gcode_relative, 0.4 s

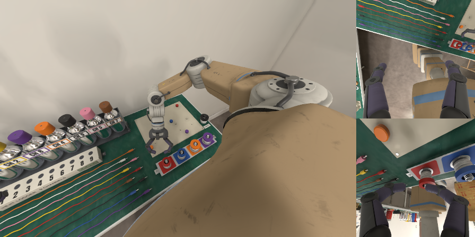R 299 -186 74, -35 39 -85, -74 -67 0, 38, tips 0 -28 130, 0 27 131. L 294 183 448, 0 0 -100, 0 -100 0, 126, tips 0 75 146, 0 -74 147. Base. Head -49 51. Camera 68 -59 663, 41 -48 -77, -76 -65 0

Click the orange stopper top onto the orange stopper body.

T1 G91 G1 X60.6 Y-5.2 Z-10.9 A-11.8 B-10.3 C1.1 S38.4
T2 G91 G1 X0.2 Y0.4 Z-0.1
